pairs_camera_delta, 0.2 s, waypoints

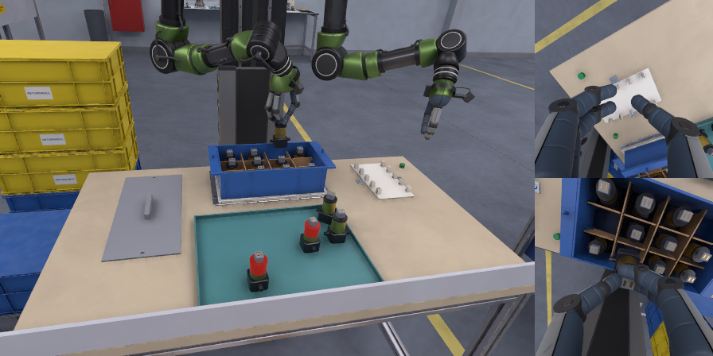R 47 -175 996, -2 84 55, -83 29 -47, 2, tips 0 -10 144, 12 2 145, -12 17 146. L 474 -137 990, -5 85 52, -35 47 -81, 17, tips 0 18 146, 12 -17 147, -12 -16 146. Base. Camera 561, 5 -85 -52

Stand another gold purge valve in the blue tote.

R: position x=-3 y=-2 z=+10 rotation rx=+0.6 ry=-1.8 rz=-0.9 grip=-2 thumb thumb_x=+0 thumb_y=+12 thumb_z=-5 index index_x=+0 index_y=-3 index_z=-1 middle middle_x=+0 middle_y=-19 middle_z=-9 | L: position x=+0 y=+0 z=+0 grip=-1 thumb thumb_x=+0 thumb_y=+0 thumb_z=+0 index index_x=+0 index_y=+0 index_z=+0 middle middle_x=+0 middle_y=+0 middle_z=+0 | base forward=+0 left=+0 turn_left=+0.0
